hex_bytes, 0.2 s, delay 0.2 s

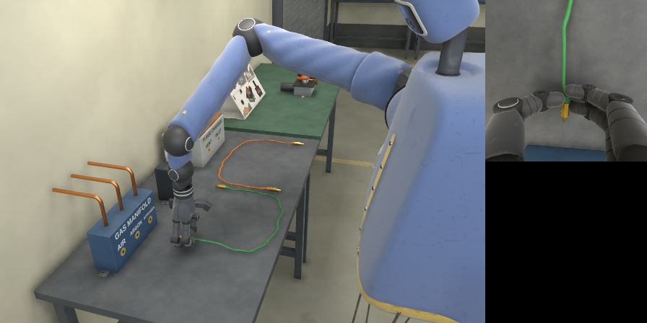R -203 878 1093, -1 100 0, -25 0 -97, 2, tips 0 -13 157, 15 7 159, -15 15 160. Base. Camera 900, -2 48 88, 100 3 0

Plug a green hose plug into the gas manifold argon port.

68C8FC7BF81281180DFFF800800800800800800800800800800800800
